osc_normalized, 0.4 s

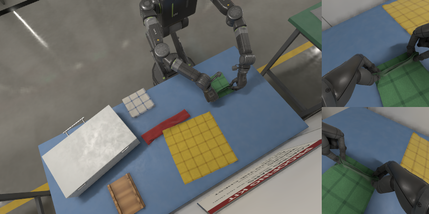R 665 -90 875, -28 32 -90, 96 7 -27, 0, tips 17 43 122, 24 55 125, 5 51 123, -10 43 56, -22 42 51. L 679 53 875, -28 -31 -91, -96 8 27, 0, tips 16 -39 125, 26 -48 125, 5 -49 125, -10 -43 56, -22 -42 51. Base. Camera 1008 -604 2019, -36 13 -92, 48 87 -6

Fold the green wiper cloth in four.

[-0.011, 0.002, 0.004, 0.000, 0.000, 0.000, 1.00, 0.000, 0.000, 0.000, 0.000, 0.000, 0.000, 0.000, 0.000, 0.000, 0.000, 0.000, 0.000, 0.000, 0.000, 0.000, -0.007, -0.001, 0.003, -0.007, 0.008, 0.000, 0.99, 0.000, 0.000, 0.000, 0.000, 0.000, 0.000, 0.000, 0.000, 0.000, 0.000, 0.000, 0.000, 0.000, 0.000, 0.000, 0.000, 0.000, 0.000]
